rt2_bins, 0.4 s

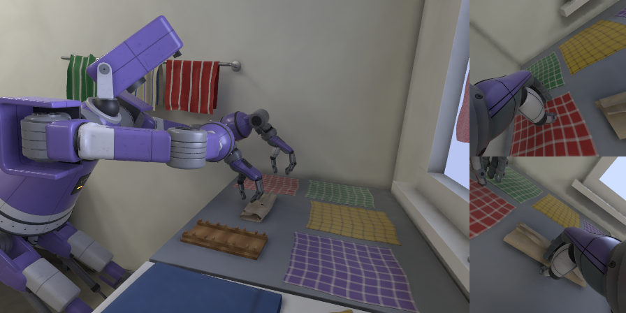R 543 163 809, -1 7 -100, 99 -16 -2, 18, tips 15 30 125, 21 63 125, 4 62 124, -12 64 121. L 655 354 863, 0 0 -100, -100 -2 0, 30, tips 15 -24 124, 21 -69 126, 4 -69 125, -13 -69 122. Base. Camera 593 -818 1157, -11 97 -21, 99 12 6

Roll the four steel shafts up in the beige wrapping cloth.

0 143 126 128 128 128 128 203 128 128 128 128 128 128 127 129 129 128 128 128 128 128 128 128 128 128 175 128 128 128 128 128 128 128 128 128 128 128 128 128 128 128
